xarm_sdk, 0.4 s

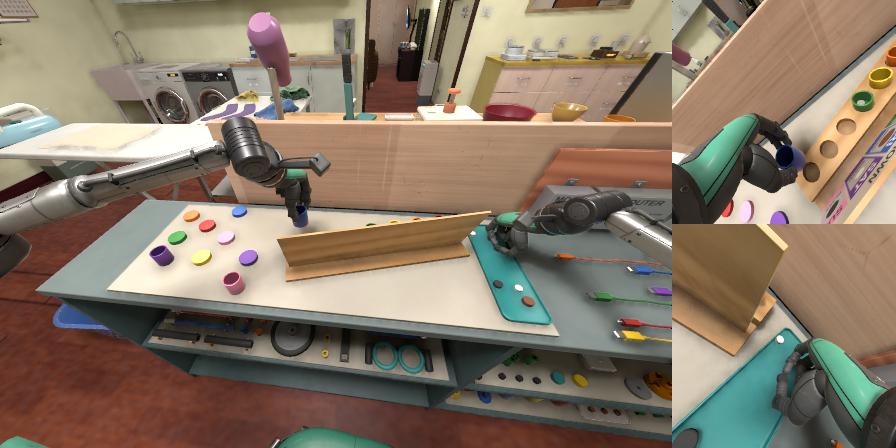R 609 -301 12, -8 -3 -100, 94 33 -9, 5, tips 18 32 106, 19 60 108, 6 45 63, -10 42 56, -22 41 51. L 534 192 138, 0 1 -100, -100 1 0, 31, tips 15 -23 124, 24 -69 126, 6 -70 125, -10 -43 56, -22 -42 51. Base. Head 12 34. Camera 159 18 465, 71 17 -68, 20 -98 -3
right.set_servo_cartesian([608.8, -300.7, 11.8, -175.0, -0.1, 109.1])
right.set_gripper_position(43)
right.move_thumb(18.1, 32.4, 106.4)
right.move_index(18.6, 59.9, 107.9)
right.move_middle(6.5, 44.6, 63.5)
right.move_ring(-10.2, 41.8, 56.2)
right.move_little(-21.6, 41.0, 51.4)
left.set_servo_cartesian([533.6, 191.8, 138.3, 179.9, 0.7, -90.7])
left.set_gripper_position(278)
left.move_thumb(14.6, -22.8, 124.3)
left.move_index(24.4, -68.6, 125.6)
left.move_middle(6.0, -69.9, 125.0)
left.move_ring(-10.0, -43.2, 55.9)
left.move_little(-21.8, -41.7, 51.2)
base.move(0.0, 0.0, 0.0)
head.move(11.6, 33.6)

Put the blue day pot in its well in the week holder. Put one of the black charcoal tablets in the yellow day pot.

right.set_servo_cartesian([608.8, -300.7, 11.3, -175.0, -0.1, 109.1])
right.set_gripper_position(0)
right.move_thumb(18.7, 38.0, 103.8)
right.move_index(19.3, 54.0, 105.5)
right.move_middle(6.5, 44.7, 63.5)
right.move_ring(-10.4, 42.0, 55.8)
right.move_little(-21.2, 41.0, 51.4)
left.set_servo_cartesian([561.7, 106.7, 109.8, 180.1, 0.6, -90.8])
left.set_gripper_position(150)
left.move_thumb(15.8, -35.9, 121.4)
left.move_index(23.1, -60.8, 123.9)
left.move_middle(6.0, -65.0, 123.4)
left.move_ring(-10.1, -43.5, 55.7)
left.move_little(-21.7, -41.6, 50.4)
base.move(0.0, -0.1, 0.0)
